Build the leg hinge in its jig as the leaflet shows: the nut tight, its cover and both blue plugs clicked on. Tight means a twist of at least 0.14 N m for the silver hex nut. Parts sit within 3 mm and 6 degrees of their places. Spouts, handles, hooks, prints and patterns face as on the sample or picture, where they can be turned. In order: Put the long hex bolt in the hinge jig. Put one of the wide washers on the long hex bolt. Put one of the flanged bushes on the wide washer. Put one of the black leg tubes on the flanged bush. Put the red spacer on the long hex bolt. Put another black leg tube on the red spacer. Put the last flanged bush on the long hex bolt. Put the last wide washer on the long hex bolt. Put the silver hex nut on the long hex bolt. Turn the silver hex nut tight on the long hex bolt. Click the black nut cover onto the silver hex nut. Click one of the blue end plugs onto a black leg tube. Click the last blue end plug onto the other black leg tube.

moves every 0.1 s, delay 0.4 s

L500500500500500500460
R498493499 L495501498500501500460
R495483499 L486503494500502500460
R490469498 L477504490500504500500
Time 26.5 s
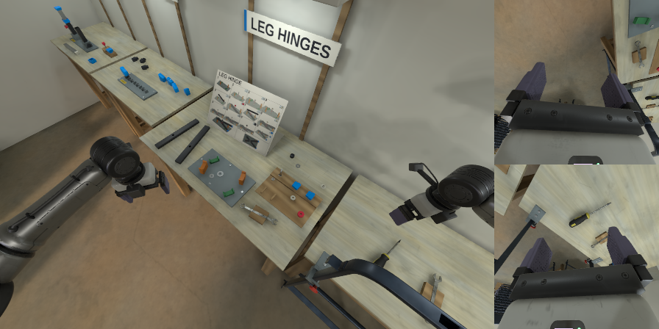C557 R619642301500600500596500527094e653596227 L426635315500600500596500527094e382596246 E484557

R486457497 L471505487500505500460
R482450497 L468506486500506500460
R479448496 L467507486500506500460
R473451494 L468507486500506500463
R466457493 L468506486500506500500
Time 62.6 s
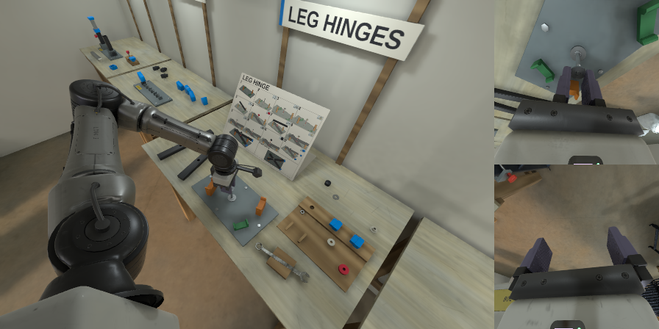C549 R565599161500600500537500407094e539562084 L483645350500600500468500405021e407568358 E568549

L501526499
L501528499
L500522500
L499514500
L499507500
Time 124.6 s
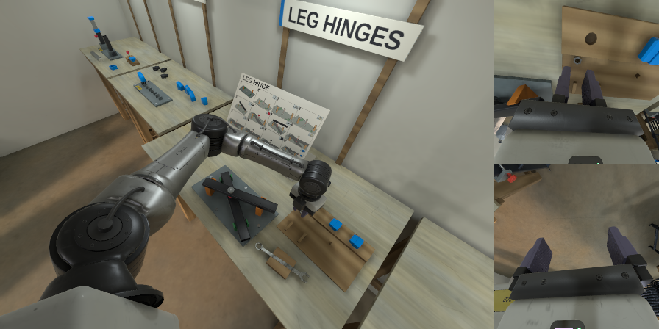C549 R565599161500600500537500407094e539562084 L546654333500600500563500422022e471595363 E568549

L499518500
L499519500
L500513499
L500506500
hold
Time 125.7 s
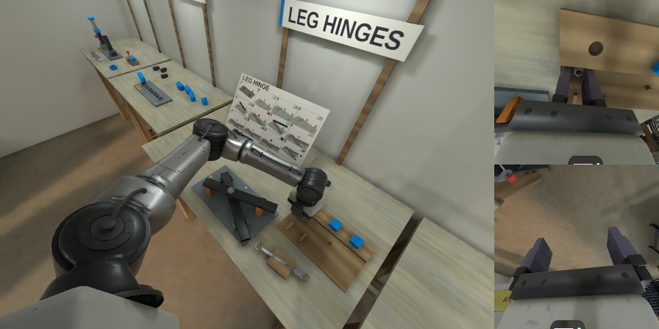C549 R565599161500600500537500407094e539562084 L546661333500600500563500422022e471598362 E568549

hold
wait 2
L499489500
L498477501500498500500e497487505
L492467503500491500500
L485463505500484500500
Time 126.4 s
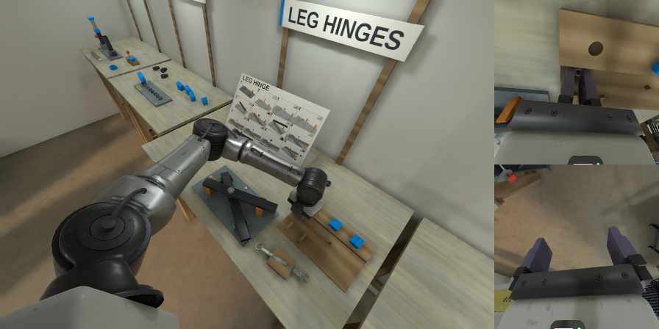C549 R565599161500600500537500407094e539562084 L546661333500600500563500422012e471598362 E568549

L475469506500476500500
L469480507500470500500
L466488508500466501500
L466492509499466501500
L466493509500466500500
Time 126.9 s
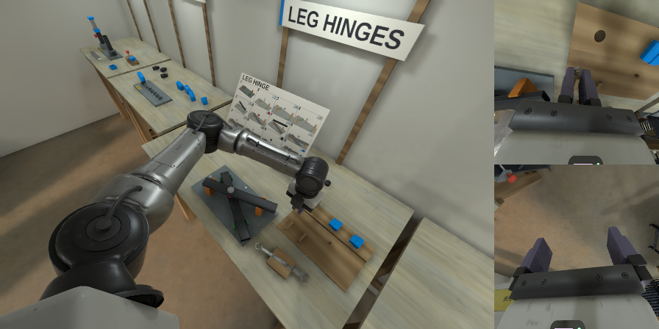C549 R565598161500600500537500407094e539562084 L542648334501600500572500431012e467592364 E568549

L466492509500466500500
L466492508500465500500
L466492509500465500500
L466493509500465500500
L466493509499465500500
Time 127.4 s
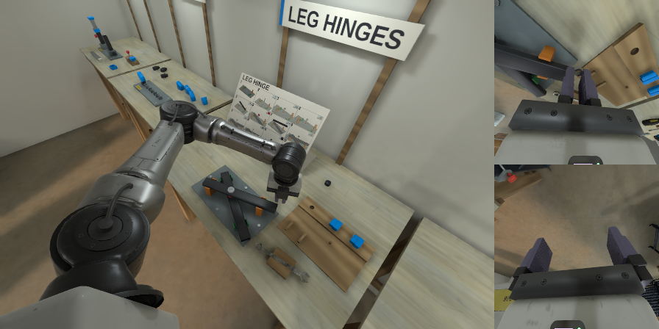C549 R565599161500600500537500407094e539562084 L525641338500600500599500483012e449586367 E568549

L466492508499466500500
L466492508500466500500
L468493508500468500500
L471495508500471500500
L476499506500476501500
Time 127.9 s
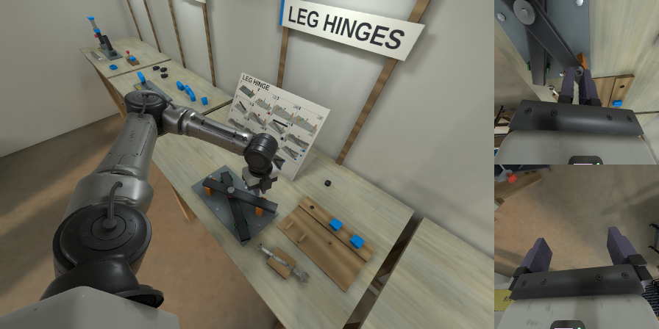C549 R565599161500600500537500407094e539562084 L507637343501600500589499545012e430577366 E568549

L482504505500481501500
L490510503500489500500
L496513501500495500500
L499509500
L500503500
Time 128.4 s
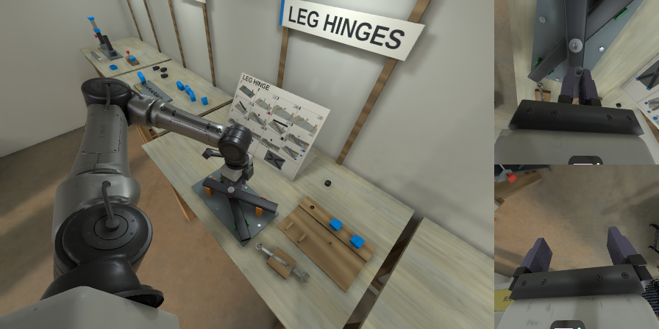C549 R565599161500600500537500407094e539562084 L491634347500600500552500585012e413567361 E568549

hold
hold
L500508501
L500516501
L500516500
L499511500
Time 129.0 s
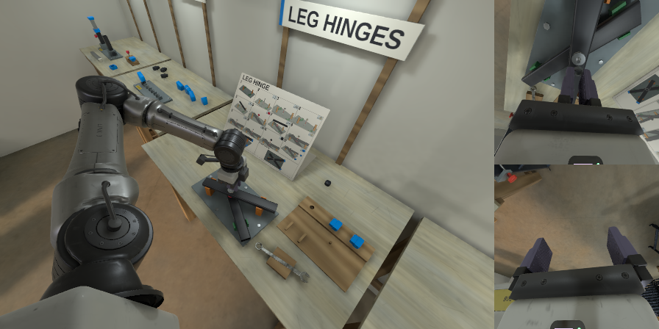C549 R565599161500600500537500407094e539562084 L488638347500600500543500590012e412566360 E568549

L500505500
hold
hold
hold
L498502498500523499500
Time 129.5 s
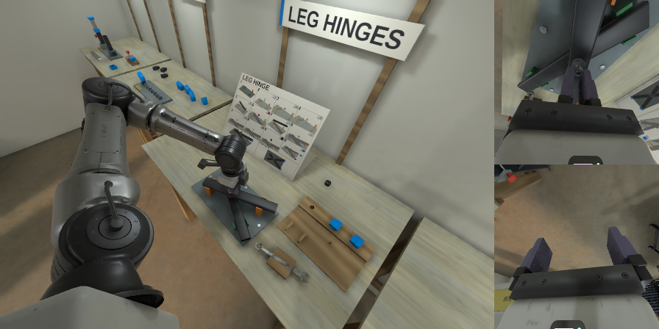C549 R565599161500600500537500407094e539562084 L488644348500600500543500590012e413568361 E568549

L496502496500547499500
L495502496500558500500e497500499
L494502497500559500500e495501498
L494502498500559500500
L493502499500559500500
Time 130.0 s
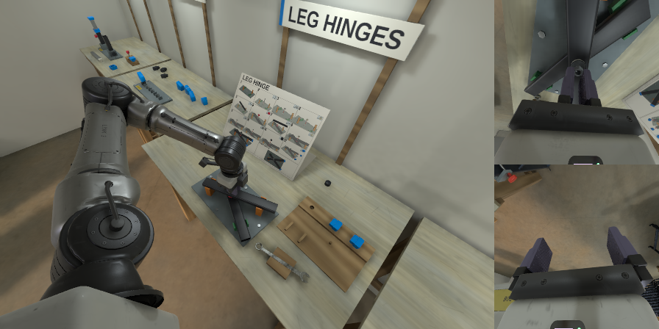C549 R565599161500600500537500407094e539562084 L488644347500600500561500579012e413568361 E568549

L493502501500559500500
L493502502500559500500
L494502503501559500500
L495502504501559500500
L496501505500559501500
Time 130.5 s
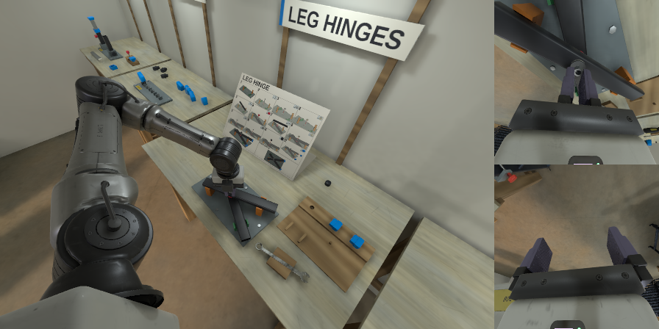C549 R565599161500600500537500407094e539562084 L485644346500600500599500485012e411566360 E568549

L497501506500559501500
L499501507500559500500e497502499
L500501507500559500500e500501500
L501501506501558500500e502500501
L503501506501558500500e502502501
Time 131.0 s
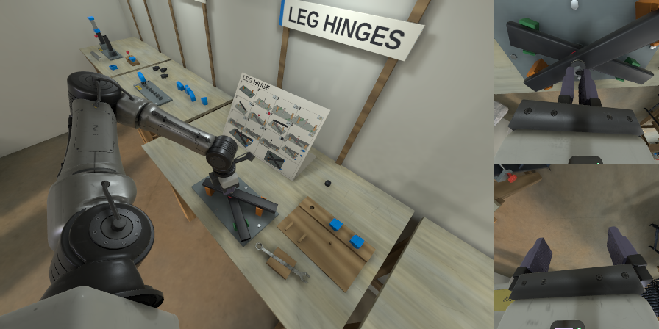C549 R565599161500600500537500407094e539562084 L482644348500600500535500406012e409563359 E568549

L504501505500558500500e502504501
L505501504500558500500
L506501503501559500500
L506501502501559500500
L506501500500558500500
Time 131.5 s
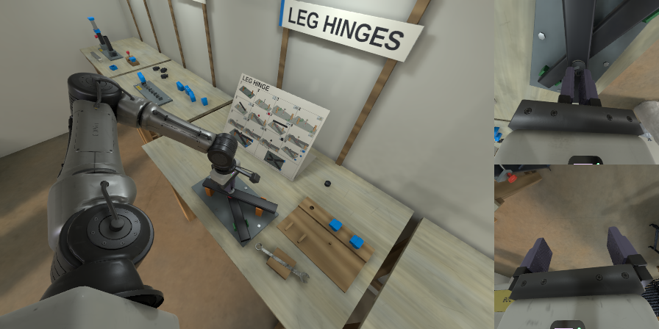C549 R565599161500600500537500407094e539562084 L483644351500600500435500424012e409564359 E568549

L507501499500558500500
L506501498500558500500
L505501497500558500500
L505501495500558500500
L504501494500558500500
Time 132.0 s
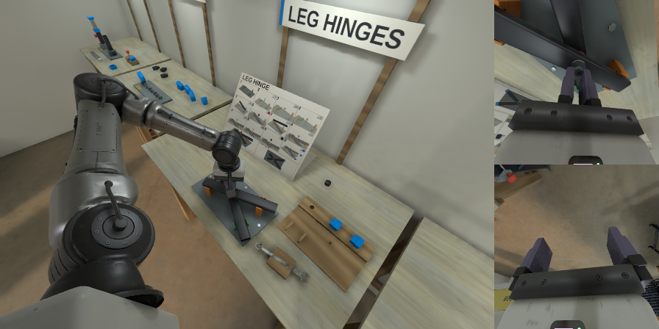C549 R565598161500600500537500407094e539562084 L486644352500600500402500520012e411565360 E568549

L502501494500559499500
L501501494500555499500
L500501496500535500500
L500501498500513500500
hold
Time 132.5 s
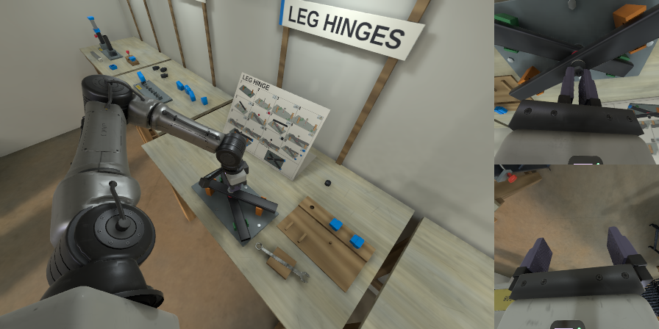C549 R565598161500600500537500407094e539562084 L488644350499600500469500595012e414566361 E568549

hold
L500501500500499500510
L500501500500499500509
hold
hold
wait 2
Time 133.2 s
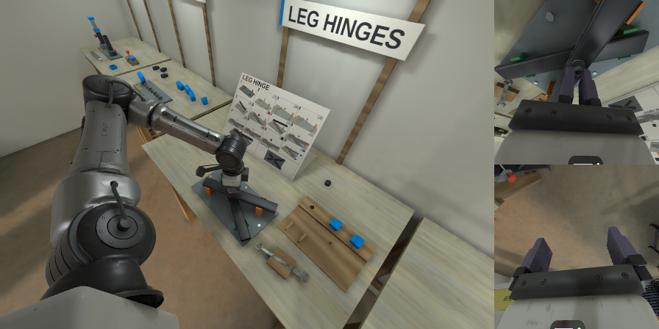C549 R565598161500600500537500407094e539562084 L488644349500600500510500599012e414566361 E568549

L500500500500487500500
L499500500500464500500
L499500500500447500500
L499499500500441500500
Re501500500 L499500500500441500500e497502499
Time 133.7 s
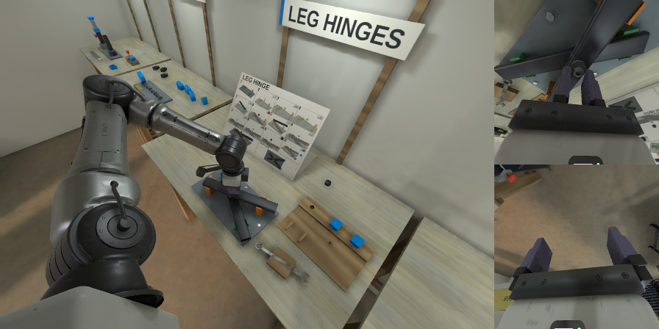C549 R565598161500600500537500407094e539562084 L488644349500600500508500600021e414566361 E568549

L498500498500441500500
L499500498500441499500
L499501498500440500500
L500500499500440500500
L500500500500441500500
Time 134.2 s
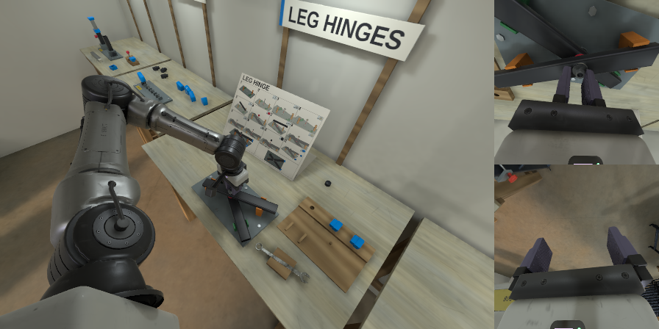C549 R565599161500600500537500407094e539562084 L488644349500600500423500564021e413567361 E568549

L500500500500441499500
L499500500500440500500
L499500500500440500500
L499500501500440500500
L499500500500441500500e496502500
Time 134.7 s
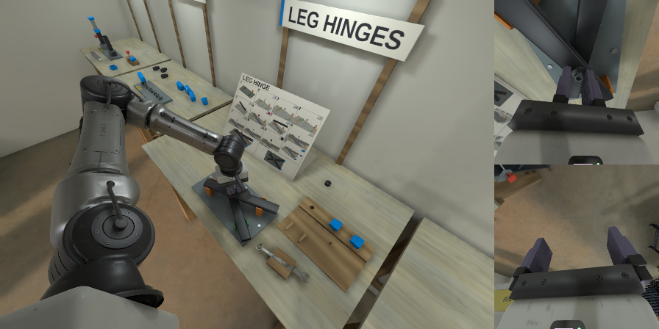C549 R565599161500600500537500407094e539563084 L487644349500600500407500462021e413566361 E568549

L498500500500441500500
L499500500500441500500
L499500500500440500500
L499500500500440499500
L498500500500441499500
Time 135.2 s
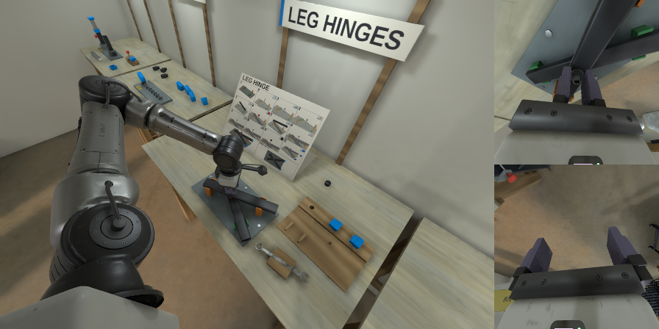C549 R565599161500600500537500407094e539563084 L486645349500600500490500400021e412566361 E568549

L498500500500441500500
L499500500499441500500
L499500500499440500500
L498500501500440500500
L499500501500453500479e498504499
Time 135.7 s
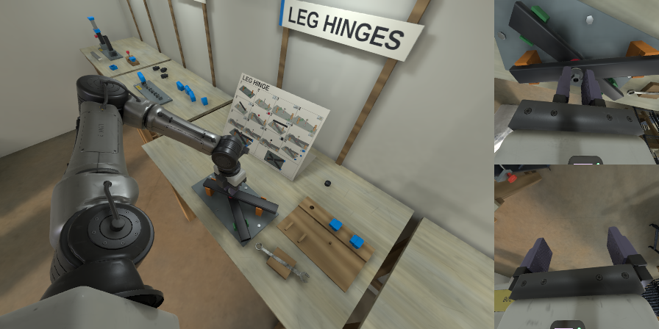C549 R565599161500600500537500407094e539563084 L486645349500600500583500445021e411566360 E568549

L500500500500473500500
L500500500500490500500
hold
L500500500500500500500
hold
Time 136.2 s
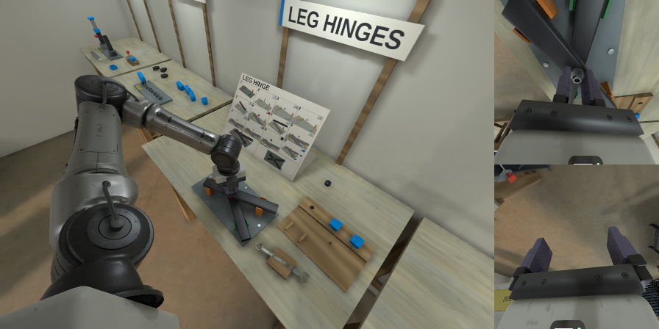C549 R565598161500600500537500407094e539562084 L485644349500600500593500537021e411565360 E568549

hold
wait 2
L500500500500524500500
L500500500500547500500
L500500500500558500500
L500500500500559500500
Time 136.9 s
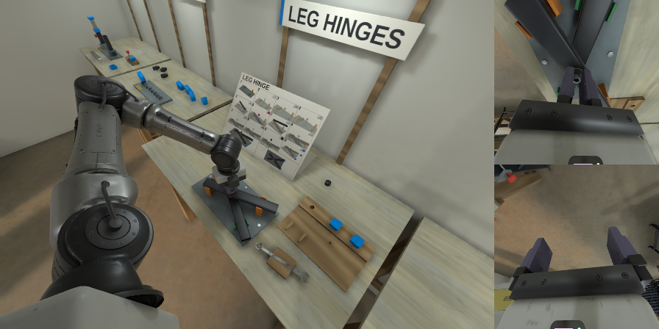C549 R565598161500600500537500407094e539562084 L485644349500600500591500541013e410566360 E568549

L500500500500559500500
L500500500500559500500
L499500500500559500500
L499500500500559500500
L500500500500559500500
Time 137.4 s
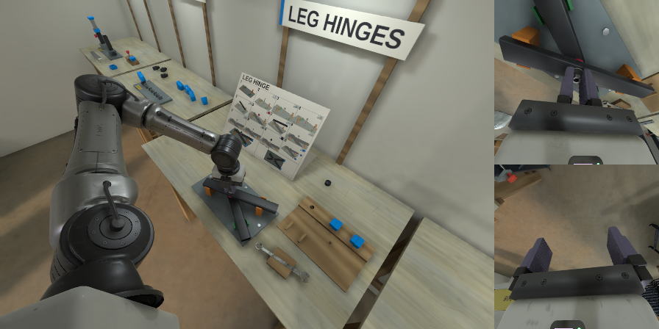C549 R565598161500600500537500407094e539562084 L485644349500600500594500466013e411565360 E568549

L500500500500559500500
L500500500500559500500e499504500
L500500500500558500500
L500500500501559500500
L500500500500559500500
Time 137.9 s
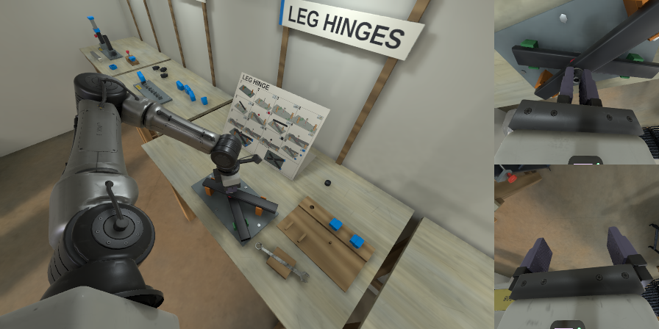C549 R565598161500600500537500407094e539562084 L485644349500600500515500401013e411565360 E568549

L500500501500559500500
L500500501500559500500
L500500500500559499500
L500500500500559499500
L500500500500559500500
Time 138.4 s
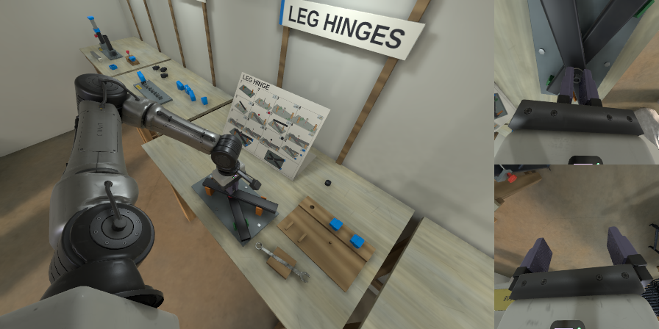C549 R565598161500600500537500407094e539562084 L485644349500600500421500439013e411565360 E568549

L500500500500559500500
L500500500500559500500
L500500500500559500500
L500500500500559500500e499503500
L500500500500556500510
